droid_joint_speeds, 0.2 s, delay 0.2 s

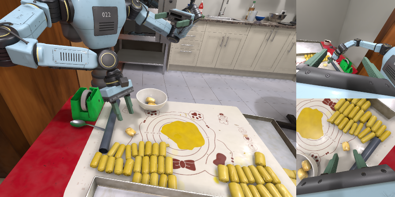R joints 73 43 -88 104 -126 71 61, 515 -183 86, 41 4 -91, 10 -100 0, 46. L joints 46 50 -28 112 -50 55 -41, 416 115 388, 5 -100 -7, -99 -6 11, 110. Torso joints 172. Camera 885 -445 472, -58 59 -56, 68 73 7

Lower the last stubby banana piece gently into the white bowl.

[-0.19, -0.19, -0.05, -0.46, -0.09, -0.30, -0.19, 0.64, 0.00, 0.00, 0.00, 0.00, 0.00, 0.00, 0.00, 0.00, 0.000]
